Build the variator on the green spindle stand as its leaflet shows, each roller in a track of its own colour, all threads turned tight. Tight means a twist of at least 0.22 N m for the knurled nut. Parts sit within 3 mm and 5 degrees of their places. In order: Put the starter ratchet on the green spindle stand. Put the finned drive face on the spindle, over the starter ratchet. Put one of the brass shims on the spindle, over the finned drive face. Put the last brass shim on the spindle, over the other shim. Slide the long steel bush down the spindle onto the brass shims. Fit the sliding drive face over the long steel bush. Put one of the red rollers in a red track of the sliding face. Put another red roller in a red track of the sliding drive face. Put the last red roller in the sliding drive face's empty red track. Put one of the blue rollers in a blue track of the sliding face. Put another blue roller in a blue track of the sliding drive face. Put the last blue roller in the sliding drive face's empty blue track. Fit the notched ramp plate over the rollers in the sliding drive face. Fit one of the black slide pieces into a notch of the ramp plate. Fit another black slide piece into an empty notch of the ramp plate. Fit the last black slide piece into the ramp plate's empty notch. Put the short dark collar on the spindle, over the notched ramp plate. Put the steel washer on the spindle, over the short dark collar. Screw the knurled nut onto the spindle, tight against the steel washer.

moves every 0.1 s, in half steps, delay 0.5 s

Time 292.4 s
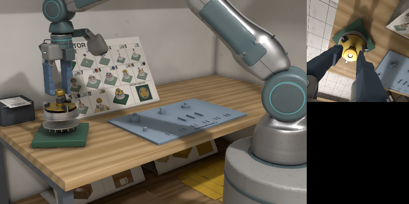C517 R431581533501600499563500578041e519493504

hold
hold
hold
R509498495500544500500
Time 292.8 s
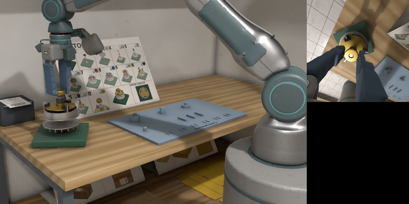C517 R430581532500600500554500584034e519493504

R514498491500590500500
R514498486500614500500
R511498483497618499500
R506498483497620499500
R504498481497620499500
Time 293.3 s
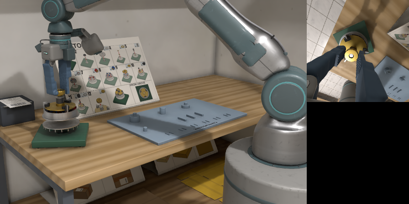C517 R430581532500600500554500584034e519493504

R500498483497620499500
R496498484498622501500
R492496486498622501500
R489496489498622501500
